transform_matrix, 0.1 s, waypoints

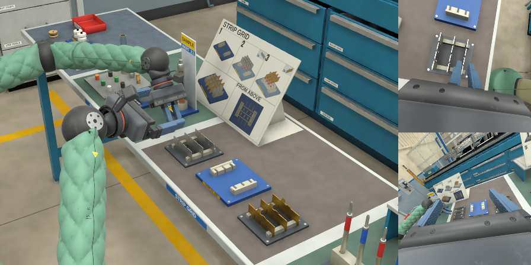R 568 -373 386, 94 29 -19, 24 -93 -26, 110. L 773 -17 90, 4 -57 -82, -100 -6 0, 16. Camera 107 -1406 1026, 40 75 -53, 88 -48 0
right matrix: 0.251 0.241 0.937 0.568 -0.203 -0.934 0.295 -0.373 0.946 -0.264 -0.186 0.386; gripper: 0.110
left matrix: 0.051 -0.998 0.039 0.773 -0.817 -0.064 -0.573 -0.017 0.575 -0.003 -0.818 0.090; gripper: 0.016

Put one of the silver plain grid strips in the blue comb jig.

right matrix: 0.249 0.242 0.938 0.567 -0.201 -0.934 0.295 -0.373 0.947 -0.262 -0.184 0.387
left matrix: 0.054 -0.998 0.036 0.773 -0.820 -0.065 -0.569 -0.022 0.570 0.001 -0.821 0.083
